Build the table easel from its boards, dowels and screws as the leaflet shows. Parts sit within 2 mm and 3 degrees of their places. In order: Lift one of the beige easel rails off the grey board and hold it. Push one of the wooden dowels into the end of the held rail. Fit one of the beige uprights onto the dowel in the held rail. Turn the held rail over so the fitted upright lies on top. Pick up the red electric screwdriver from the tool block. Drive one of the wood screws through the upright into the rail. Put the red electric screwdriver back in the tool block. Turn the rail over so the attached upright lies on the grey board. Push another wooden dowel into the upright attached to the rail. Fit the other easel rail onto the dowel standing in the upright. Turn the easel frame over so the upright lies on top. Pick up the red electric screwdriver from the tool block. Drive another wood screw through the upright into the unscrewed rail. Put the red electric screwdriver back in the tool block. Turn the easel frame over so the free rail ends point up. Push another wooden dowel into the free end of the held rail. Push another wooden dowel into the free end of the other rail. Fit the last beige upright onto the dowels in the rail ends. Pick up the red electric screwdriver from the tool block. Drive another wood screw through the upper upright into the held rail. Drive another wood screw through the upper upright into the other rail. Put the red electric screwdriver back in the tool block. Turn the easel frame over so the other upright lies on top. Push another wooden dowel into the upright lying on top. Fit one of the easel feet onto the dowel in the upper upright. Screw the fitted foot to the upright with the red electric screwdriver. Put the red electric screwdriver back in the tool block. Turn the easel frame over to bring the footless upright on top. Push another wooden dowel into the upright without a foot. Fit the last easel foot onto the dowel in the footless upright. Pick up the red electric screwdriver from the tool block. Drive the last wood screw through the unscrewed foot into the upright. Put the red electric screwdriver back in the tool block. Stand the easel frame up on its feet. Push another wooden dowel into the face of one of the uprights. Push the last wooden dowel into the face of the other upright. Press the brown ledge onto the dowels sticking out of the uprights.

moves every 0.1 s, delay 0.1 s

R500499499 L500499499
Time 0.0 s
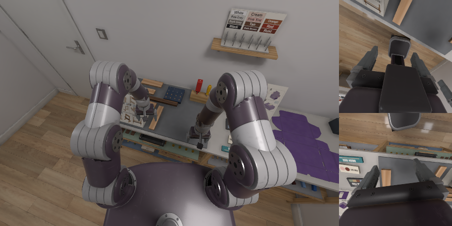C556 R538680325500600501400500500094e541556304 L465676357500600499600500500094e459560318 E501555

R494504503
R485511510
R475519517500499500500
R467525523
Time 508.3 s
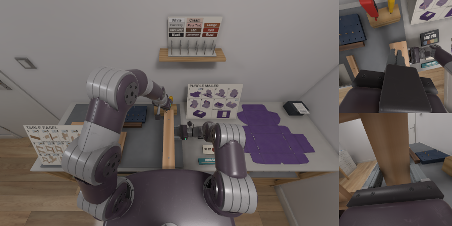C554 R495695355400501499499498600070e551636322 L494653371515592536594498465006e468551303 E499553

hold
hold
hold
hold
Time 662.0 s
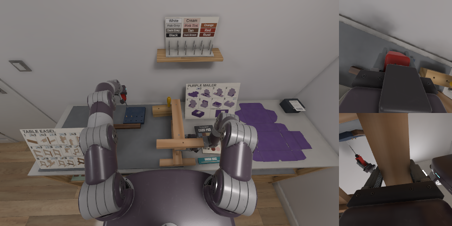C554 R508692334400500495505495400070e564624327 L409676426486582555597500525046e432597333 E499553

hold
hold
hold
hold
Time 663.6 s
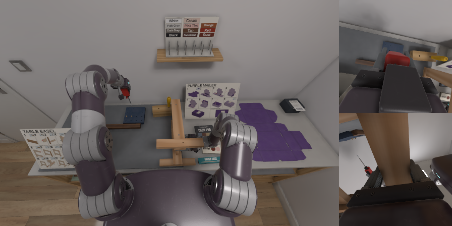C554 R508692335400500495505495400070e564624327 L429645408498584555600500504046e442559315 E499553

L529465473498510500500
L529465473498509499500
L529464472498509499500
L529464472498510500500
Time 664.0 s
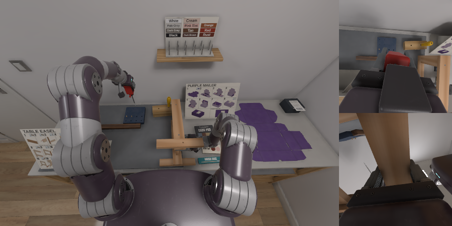C554 R508692335400500495505495400070e564624328 L442630397505585552599500490046e446547303 E499553

L529464472498510500500
L529464472498510500500
L529465471498509500500
L530468470498509499500
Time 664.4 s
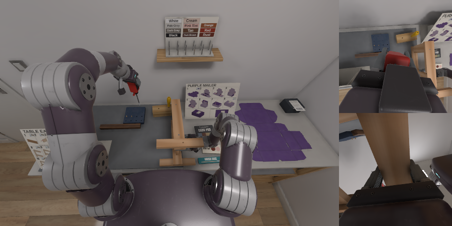C554 R508692335400500495505495400070e564624328 L455615386512586549597500475046e450539290 E499553

L532472468498510499500
L534477467498510500500
L537483465498510500500
L537490464498510500500
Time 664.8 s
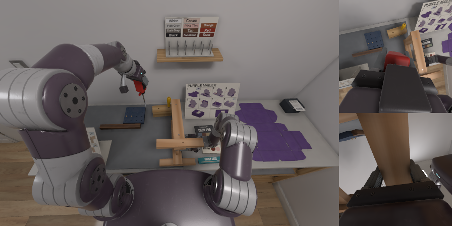C554 R508692335400500495505495400070e564624328 L469604372519587545593499462046e453535277 E499553

L538494463498509499500
L538497463498509499500
L538499463498510500500
L538499462498510500500
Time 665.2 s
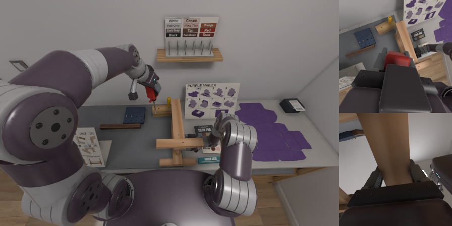C554 R508692335400500495505495400070e563624328 L486602357525588540587498450046e454533267 E499553

L539499462498510499500
L538499462498510499500
L537499462498510499500
L537499463498510499500
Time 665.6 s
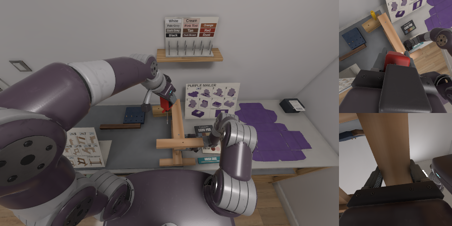C554 R507692335400500495505495400070e563624328 L503602341530589534578497438046e453533261 E499553

L538500463498510500500
L535502465498509500500
L522507476498506499500
L509512488
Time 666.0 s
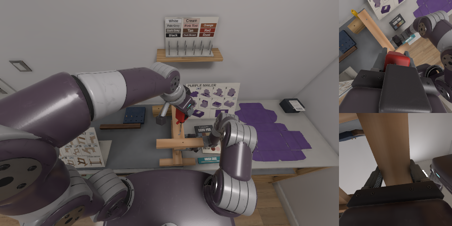C554 R507692335400500495505495400070e563624328 L519603327534590528570496428046e453533261 E499553

L502510495
L500504497
L499501498
hold
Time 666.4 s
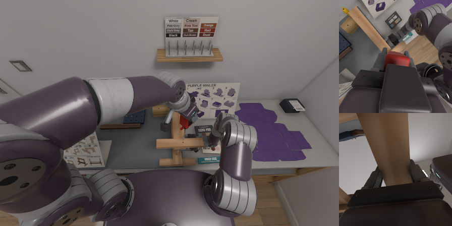C554 R508692335400500495505495400070e563624328 L520607325535590527569495428046e454533261 E499553

hold
hold
hold
hold
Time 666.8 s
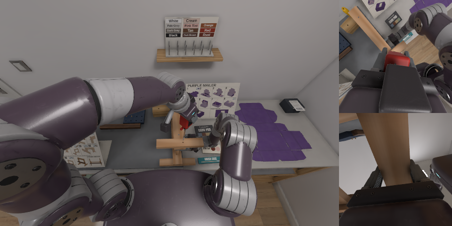C554 R508692335400500495505495400070e563624328 L520607325535590527569495428046e454533261 E499553

L499498498
hold
hold
hold
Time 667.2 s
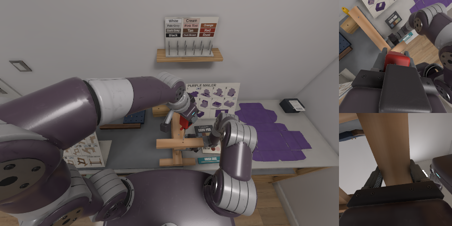C554 R508692335400500495505495400070e563624328 L520607325535590527569495428046e454533261 E499553

hold
hold
hold
hold
L499499498
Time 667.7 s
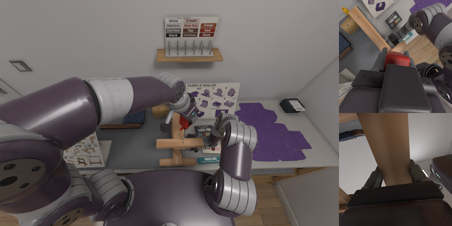C554 R508692335400500495505495400070e563624328 L520607325535590527569495428046e454533261 E499553

L499500497
L499502496
L499504496
L499504497
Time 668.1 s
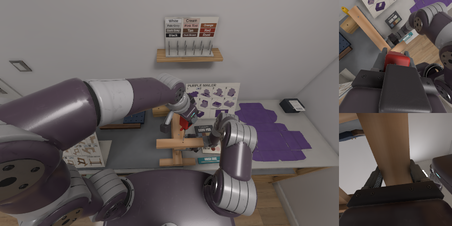C554 R508692335400500495505495400070e563624328 L520608325535590527569495428046e454533261 E499553

L500504498
L500504498e503498502
L499504498
L499504498
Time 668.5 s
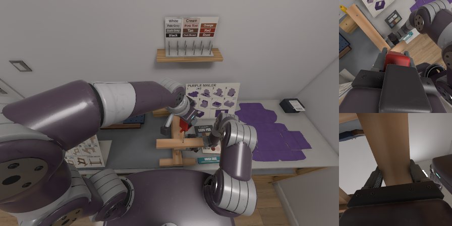C554 R507692335400500495505495400070e563625328 L520612324535590527569495428046e455533262 E499553

L499504498
L499503498
L499504498
L499504498
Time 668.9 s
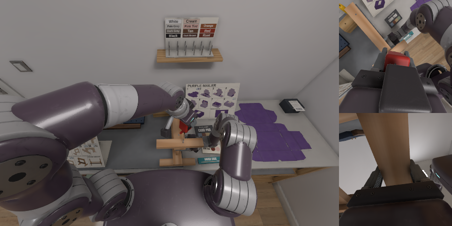C554 R508692335400500495505495400070e563625328 L520614324535590527569495428046e455533262 E499553

L499503498
L500502498
L500501498
L499501498
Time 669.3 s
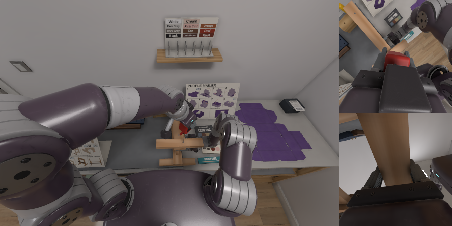C554 R508692335400500495505495400070e563625328 L520616324535590527569495428046e456534263 E499553

L499502498
L499502498
L499498498
L499498499
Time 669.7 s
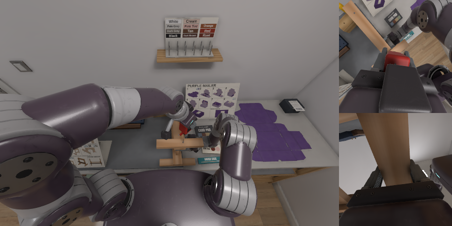C554 R508692335400500495505495400070e563625328 L520617324535590527569495428046e456534263 E499553

hold
hold
hold
hold
